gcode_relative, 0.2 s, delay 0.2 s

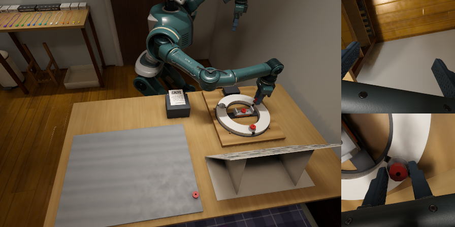R 582 -260 70, 0 0 -100, -16 99 0, 32. L 389 150 266, 0 0 -100, 0 100 0, 110. Base. Camera 321 -1083 792, -16 63 -76, 96 27 1

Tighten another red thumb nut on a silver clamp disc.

T1 G91 G1 X0.0 Y0.0 Z0.0 A0.0 B0.0 C0.0 S0.0
